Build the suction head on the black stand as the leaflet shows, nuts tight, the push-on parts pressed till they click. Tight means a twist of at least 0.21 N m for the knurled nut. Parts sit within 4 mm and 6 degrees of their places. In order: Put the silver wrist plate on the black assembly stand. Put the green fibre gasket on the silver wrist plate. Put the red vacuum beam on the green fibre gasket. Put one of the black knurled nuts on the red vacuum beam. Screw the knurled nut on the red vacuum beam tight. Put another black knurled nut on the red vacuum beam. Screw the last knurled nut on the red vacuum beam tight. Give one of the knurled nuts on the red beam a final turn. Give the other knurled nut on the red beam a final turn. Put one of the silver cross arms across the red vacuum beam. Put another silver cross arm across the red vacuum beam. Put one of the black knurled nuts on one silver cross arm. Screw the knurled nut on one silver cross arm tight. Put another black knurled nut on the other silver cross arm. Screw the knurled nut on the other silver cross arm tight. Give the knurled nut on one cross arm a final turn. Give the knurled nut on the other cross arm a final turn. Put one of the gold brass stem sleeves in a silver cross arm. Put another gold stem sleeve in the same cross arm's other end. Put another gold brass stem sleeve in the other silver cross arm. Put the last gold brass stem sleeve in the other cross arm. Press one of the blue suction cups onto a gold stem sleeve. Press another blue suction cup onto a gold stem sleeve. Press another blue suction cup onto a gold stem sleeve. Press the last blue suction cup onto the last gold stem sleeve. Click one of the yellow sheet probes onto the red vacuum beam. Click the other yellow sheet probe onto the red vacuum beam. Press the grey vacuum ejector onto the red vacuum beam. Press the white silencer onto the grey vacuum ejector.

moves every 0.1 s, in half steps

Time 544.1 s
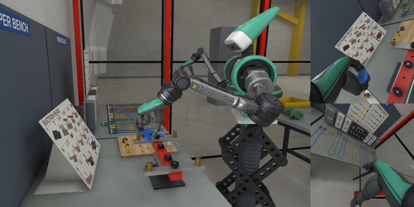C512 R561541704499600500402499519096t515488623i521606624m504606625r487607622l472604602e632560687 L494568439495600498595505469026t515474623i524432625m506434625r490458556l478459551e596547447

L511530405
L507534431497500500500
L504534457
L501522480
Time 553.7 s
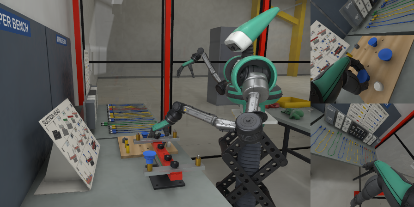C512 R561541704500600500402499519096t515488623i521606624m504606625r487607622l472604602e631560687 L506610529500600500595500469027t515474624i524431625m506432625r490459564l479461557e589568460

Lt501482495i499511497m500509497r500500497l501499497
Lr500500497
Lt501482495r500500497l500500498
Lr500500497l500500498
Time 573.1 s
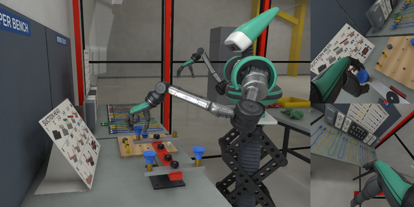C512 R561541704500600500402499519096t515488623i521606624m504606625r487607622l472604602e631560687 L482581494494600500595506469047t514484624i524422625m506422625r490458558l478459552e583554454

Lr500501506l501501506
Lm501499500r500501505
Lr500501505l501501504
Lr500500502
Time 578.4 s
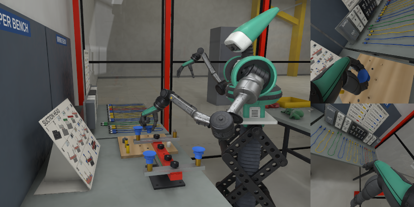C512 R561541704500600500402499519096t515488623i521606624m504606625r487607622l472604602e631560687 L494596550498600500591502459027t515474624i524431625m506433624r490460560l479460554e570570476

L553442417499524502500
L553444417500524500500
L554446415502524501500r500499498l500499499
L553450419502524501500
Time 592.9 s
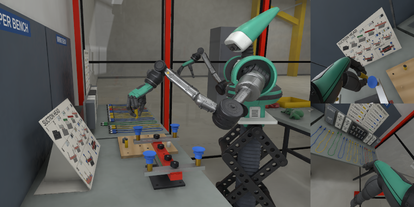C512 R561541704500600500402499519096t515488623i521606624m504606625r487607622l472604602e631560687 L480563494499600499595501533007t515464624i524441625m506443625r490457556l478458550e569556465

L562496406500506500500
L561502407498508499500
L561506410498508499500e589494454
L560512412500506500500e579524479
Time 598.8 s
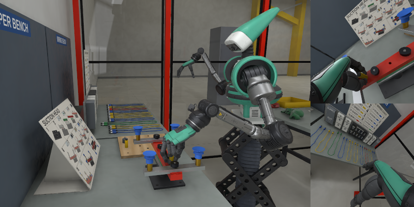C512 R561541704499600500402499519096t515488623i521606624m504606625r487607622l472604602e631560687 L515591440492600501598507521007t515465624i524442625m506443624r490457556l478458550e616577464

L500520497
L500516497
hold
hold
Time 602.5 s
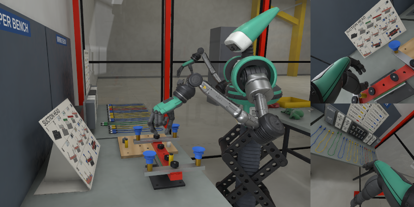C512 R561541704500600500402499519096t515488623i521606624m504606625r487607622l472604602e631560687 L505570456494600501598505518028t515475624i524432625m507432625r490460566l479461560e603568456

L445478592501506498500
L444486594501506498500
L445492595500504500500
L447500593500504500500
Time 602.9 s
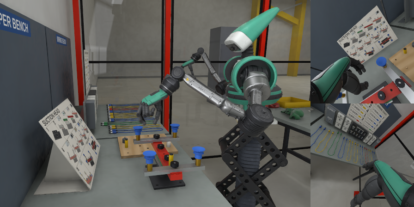C512 R561541704500600501402499519096t515488623i521606624m504606625r487607622l472604602e631560687 L493567479496600500599504514028t515475624i524432625m507432625r490460566l479461560e591558453

L447504593501506498500
L444510594
L443516595503504500500
L445524595500506500500
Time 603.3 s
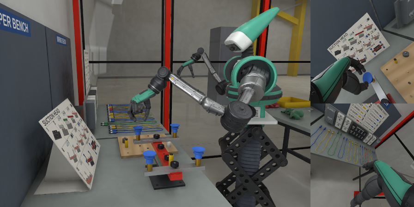C512 R561541704500600501402499519096t515488623i521606624m504606625r487607622l472604602e631560687 L482569498498600501599501511028t515475624i524432625m507432625r490460566l479461560e576557460

L447528593500506500500
L448536592500506500500
L450546589500506500500
L453558583500506500500
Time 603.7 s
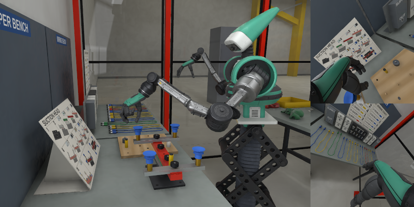C512 R561541704500600500402499519096t515488623i521606624m504606625r487607622l472604602e631560687 L472578516500600500600500507028t515475624i524432625m507432625r490460566l479461560e564561474

L458568577500506500500
L465580565500506500500
L472590550
L483584533500504500500
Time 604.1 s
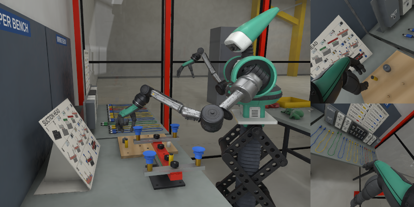C512 R561541704500600500402499519096t515488623i521606624m504606625r487607622l472604602e631560687 L465595528501600500600499504028t515475624i524432625m507432625r490460566l479461560e560566485

L493568518
L496542507
L500520503502500501500
hold
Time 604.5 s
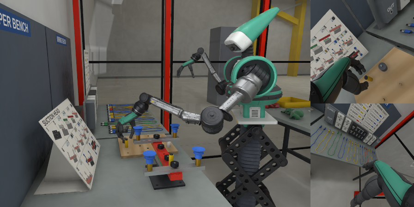C512 R561541704500600500402499519096t515488623i521606624m504606625r487607622l472604602e631560687 L464602530501600500600499503028t515475624i524432625m507432625r490460566l479461560e561568487

hold
hold
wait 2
L498512499
L497524500
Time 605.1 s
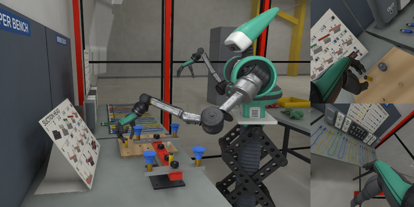C512 R561541704500600500402499519096t515488623i521606624m504606625r487607622l472604602e631560687 L464604530501600500600499504028t515475624i524432625m507432625r490460566l479461560e561569487

L497532500
L500534500
L500534500
L500528500
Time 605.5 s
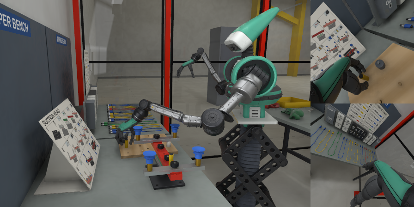C512 R561541704500600500402499519096t515488623i521606624m504606625r487607622l472604602e631560687 L464611530501600500600499503028t515475624i524432625m507432625r490460566l479461560e562571489

L500516500
hold
hold
hold
L501500498499498502500t500494500i500505500m500505500
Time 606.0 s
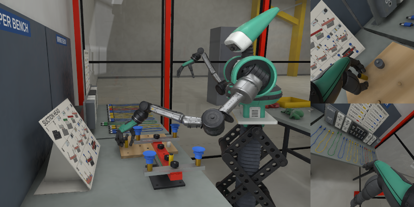C512 R561541704500600500402499519096t515488623i521606624m504606625r487607622l472604602e631560687 L464612530500600500600500504028t515475624i524432625m507432625r490460566l479461560e562571489

hold
Lt500495500i500505500m500505500
Lt500496500i500505500m500506500
Lt500496500i500505500m500505500
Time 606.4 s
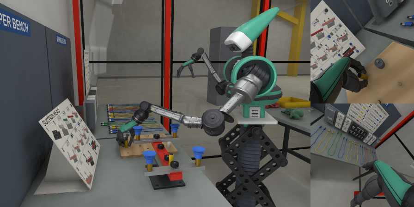C512 R561541704500600500402499519096t515488623i521606624m504606625r487607622l472604602e631560687 L464612530500600500600500504014t515468624i524439625m507440626r490460566l479461560e563571489

Lt500496500i500505500m500506500
Lt500499500i500503500m500501500
Lt501494498i499502499m500503498r500500499l500500499
Lt501488496i499505498m499505497r500500497l500500497
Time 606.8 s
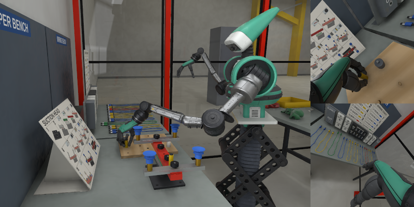C512 R561541704500600500402499519096t515488623i521606624m504606625r487607622l472604602e631560687 L464612530500600500600500504010t515467625i524441626m507442625r490460566l478461559e563571489

Lt502484494i498506497m499507496l501500497
Li499507497r500500497
Li498508497m500507497r500500497l501499498
Lt501487496l501500498
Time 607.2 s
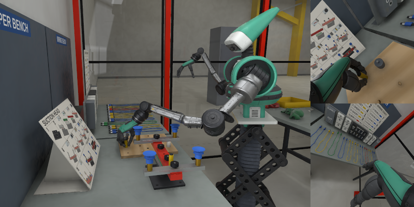C512 R561541704500600500402499519096t515488623i521606624m504606625r487607622l472604602e631560687 L464612530500600500600500504007t515464623i524441625m506443625r490460561l479460556e563571489

Lr500500497l500500498
Ll500500498
Lr500499497l500500498
L500496500
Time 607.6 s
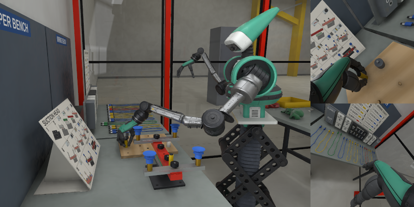C512 R561541704500600500402499519096t515488623i521606624m504606625r487607622l472604602e631560687 L464612530500600500600500504008t515465624i523441625m506443625r490460559l479460553e563571489

L502476501l500499498
L504450498
L513422487r499499499
L523404475
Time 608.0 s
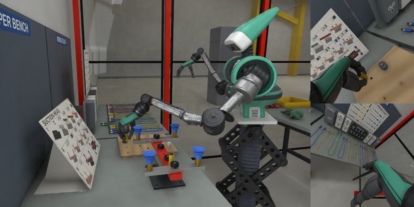C512 R561541704500600500402500519096t515488623i521606624m504606625r487607622l472604602e631560687 L466600528500600500600500504008t515465624i523441625m506443625r490459557l478459551e562569487

L535400464499502502500
L545406454m500506498r500498499l500499499e516474443
L554414446500500500500
L558420442
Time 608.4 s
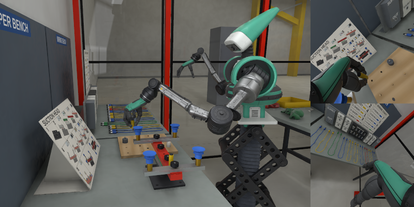C512 R561541704500600500402499519096t515488623i521606624m504606625r487607622l472604602e631560687 L475581518498600499600502504008t515465624i523441625m507443625r490457556l478458551e565565475

L563430436
L567438431
L574452426498500499500
L576468423
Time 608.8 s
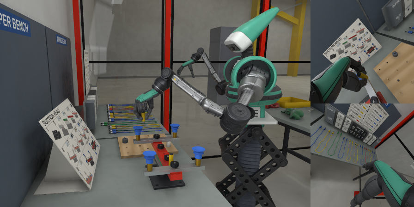C512 R561541704500600500402499519096t515488623i521606624m504606625r487607622l472604602e631560687 L489569503497600499600503504008t515465624i523441625m507443625r490457556l478458551e575559462

L575496424500502500500e591488443
L571526429500502500500e597524471
L556562445e590546494
L537584461498500499500
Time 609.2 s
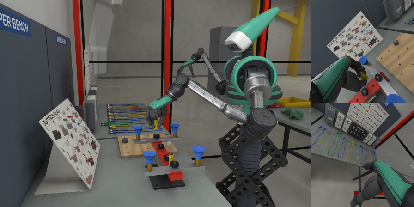C512 R561541704499600500402499519096t515488623i521606624m504606625r487607622l472604602e631560687 L502577490497600499600503503008t515465624i523441625m507443625r490457556l478458551e595562454

L518582478
L508564491
L503534497
hold
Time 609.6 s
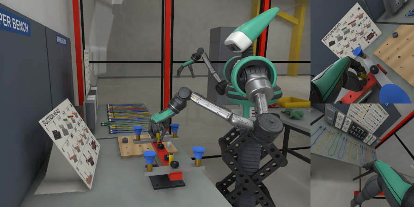C512 R561541704500600500402499519096t515488623i521606624m504606625r487607622l472604602e631560687 L504588488497600499600503503008t515465624i523441625m507443625r490457556l478458551e603568456

hold
hold
L500500500
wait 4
L503504500t500486496i499508498
L503506500502500501500
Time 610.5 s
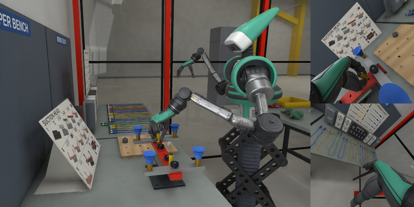C512 R561541704500600500402499519096t515488623i521606624m504606625r487607622l472604602e631560687 L504589488497600499600503503008t514465624i524442625m507443625r490457556l478458551e603568456

L503506500
L501506498500500503500
L500506500
L500504500
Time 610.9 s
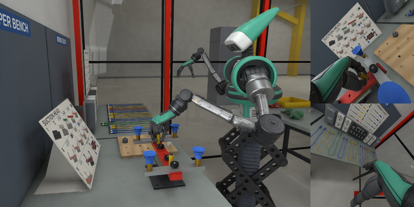C512 R561541704499600500402499519096t515488623i521606624m504606625r487607622l472604602e631560687 L504590488495600499600505503007t514465624i524442625m507443625r490457556l478458551e605569456

L500506500
L500508500
L500500500
hold
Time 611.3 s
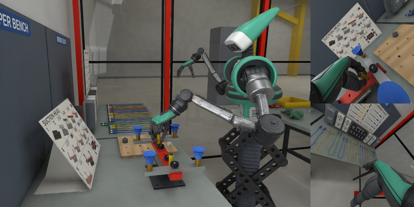C512 R561541704499600500402499519096t515488623i521606624m504606625r487607622l472604602e631560687 L504590488495600499600505503007t514465624i524442625m507443625r490457556l478458551e605569456

hold
hold
Lt503486495m499507496
hold
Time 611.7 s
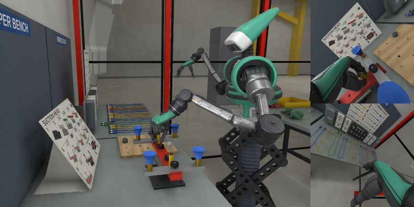C512 R561541704499600500402499519096t515488623i521606624m504606625r487607622l472604602e631560687 L504590488496600499600504503007t514465624i524442625m506443625r490457556l478458551e605569456

hold
L500496500
L500494500
L500494500499500502500
